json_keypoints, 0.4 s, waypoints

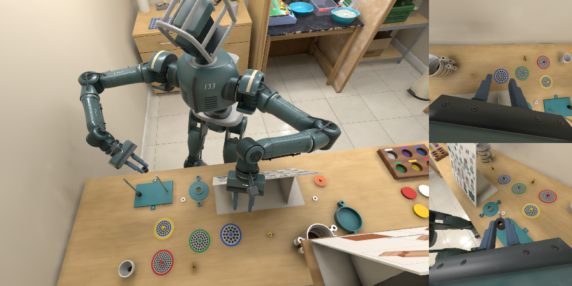R 472 -105 242, 1 74 -68, 100 -1 0, 19. L 489 333 317, 47 12 -87, 23 -97 -1, 36. Base. Camera 693 361 983, -50 -27 -83, -40 92 -6
{"right": {"points": [470.6, -193.2, 323.0, 452.4, -104.6, 241.7, 491.8, -105.1, 241.8]}, "left": {"points": [432.2, 318.0, 421.6, 495.5, 305.1, 316.6, 482.4, 359.9, 317.1]}, "base": [0.0, 0.0, 0.000]}

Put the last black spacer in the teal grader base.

{"right": {"points": [467.2, -150.8, 310.6, 457.9, -62.3, 229.3, 479.8, -62.7, 229.4]}, "left": {"points": [432.4, 318.8, 420.9, 495.6, 305.9, 315.9, 482.5, 360.6, 316.4]}, "base": [-0.1, 0.1, 0.000]}
